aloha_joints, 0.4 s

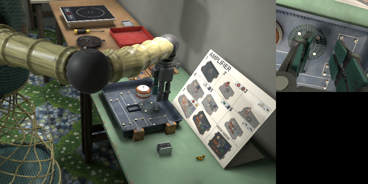R joints 104 51 68 104 97 78 -136, 740 -264 97, 0 1 -100, 10 -99 -1, 40. Torso joints 602. Base. Camera 365 -1292 822, 22 80 -55, 98 -21 8
[1.822, 0.895, 1.195, 1.820, 1.690, 1.356, -2.365, 0.36, 0.602, 0.000, 0.000, 0.000]

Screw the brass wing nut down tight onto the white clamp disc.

[1.819, 0.985, 1.186, 1.689, 1.696, 1.380, -2.509, 0.36, 0.602, 0.000, 0.000, 0.000]
